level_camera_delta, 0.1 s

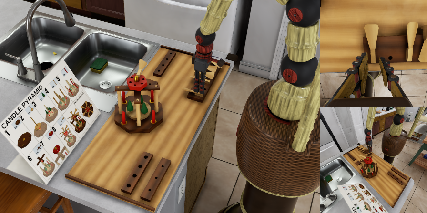R 181 1305 1445, 0 100 -1, 41 1 91, 26. Base. Camera 1385, 0 70 71, 100 0 0

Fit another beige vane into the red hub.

R499500499
